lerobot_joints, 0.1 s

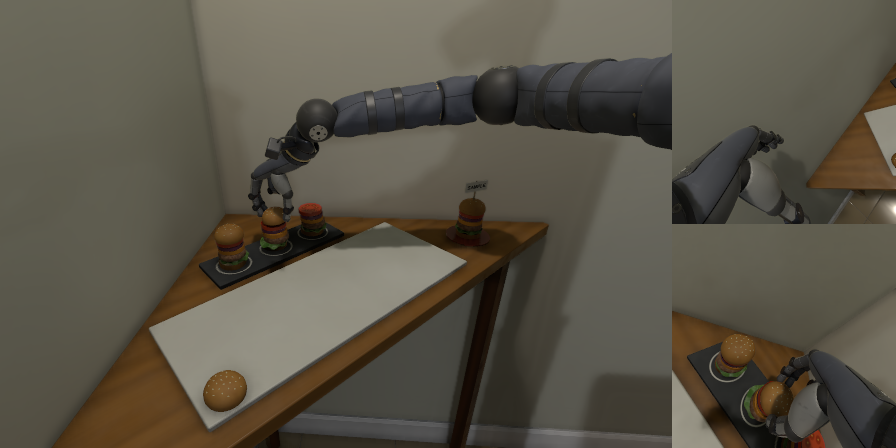R joints 80 46 -87 72 -119 53 -138, 703 -325 95, 1 0 -100, 99 -11 1, 45, tips 15 13 124, 24 73 126, 6 73 126, -10 41 63, -21 39 57. L joints 83 45 -52 101 61 -98 44, 586 228 325, 0 0 -100, -100 0 0, 96, tips 15 12 123, 21 -106 124, 4 -106 125, -13 -107 122, -28 -104 102. Torso joints 752. Camera 292 272 443, 36 -80 -47, -91 -40 -1
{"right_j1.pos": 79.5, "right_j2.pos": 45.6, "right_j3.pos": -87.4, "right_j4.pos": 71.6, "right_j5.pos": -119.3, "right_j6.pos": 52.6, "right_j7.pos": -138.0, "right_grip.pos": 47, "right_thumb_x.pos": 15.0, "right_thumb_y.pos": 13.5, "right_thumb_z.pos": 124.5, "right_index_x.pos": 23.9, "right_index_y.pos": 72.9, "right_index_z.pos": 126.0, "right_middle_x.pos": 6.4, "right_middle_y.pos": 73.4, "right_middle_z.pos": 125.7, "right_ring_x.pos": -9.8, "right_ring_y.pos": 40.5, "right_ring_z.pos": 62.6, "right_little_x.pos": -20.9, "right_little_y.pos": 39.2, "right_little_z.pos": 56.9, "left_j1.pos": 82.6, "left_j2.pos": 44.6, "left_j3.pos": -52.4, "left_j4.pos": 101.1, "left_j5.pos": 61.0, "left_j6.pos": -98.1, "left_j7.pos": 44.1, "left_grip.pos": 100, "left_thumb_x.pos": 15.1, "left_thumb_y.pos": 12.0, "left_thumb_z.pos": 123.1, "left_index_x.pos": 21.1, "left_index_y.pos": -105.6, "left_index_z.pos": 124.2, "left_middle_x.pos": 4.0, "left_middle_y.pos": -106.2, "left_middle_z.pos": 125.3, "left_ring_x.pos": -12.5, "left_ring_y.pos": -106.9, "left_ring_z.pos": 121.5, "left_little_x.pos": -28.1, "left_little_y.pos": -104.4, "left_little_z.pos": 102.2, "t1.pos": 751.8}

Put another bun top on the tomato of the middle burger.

{"right_j1.pos": 79.3, "right_j2.pos": 45.5, "right_j3.pos": -87.5, "right_j4.pos": 71.5, "right_j5.pos": -119.5, "right_j6.pos": 52.4, "right_j7.pos": -137.8, "right_grip.pos": 44, "right_thumb_x.pos": 15.0, "right_thumb_y.pos": 14.5, "right_thumb_z.pos": 124.5, "right_index_x.pos": 23.8, "right_index_y.pos": 71.4, "right_index_z.pos": 125.9, "right_middle_x.pos": 6.3, "right_middle_y.pos": 71.9, "right_middle_z.pos": 125.4, "right_ring_x.pos": -9.9, "right_ring_y.pos": 40.6, "right_ring_z.pos": 62.3, "right_little_x.pos": -20.6, "right_little_y.pos": 39.2, "right_little_z.pos": 57.5, "left_j1.pos": 82.6, "left_j2.pos": 44.6, "left_j3.pos": -52.4, "left_j4.pos": 101.1, "left_j5.pos": 61.0, "left_j6.pos": -98.1, "left_j7.pos": 44.1, "left_grip.pos": 100, "left_thumb_x.pos": 15.1, "left_thumb_y.pos": 12.0, "left_thumb_z.pos": 123.1, "left_index_x.pos": 21.1, "left_index_y.pos": -105.6, "left_index_z.pos": 124.2, "left_middle_x.pos": 4.0, "left_middle_y.pos": -106.2, "left_middle_z.pos": 125.3, "left_ring_x.pos": -12.5, "left_ring_y.pos": -106.9, "left_ring_z.pos": 121.5, "left_little_x.pos": -28.1, "left_little_y.pos": -104.4, "left_little_z.pos": 102.2, "t1.pos": 751.8}
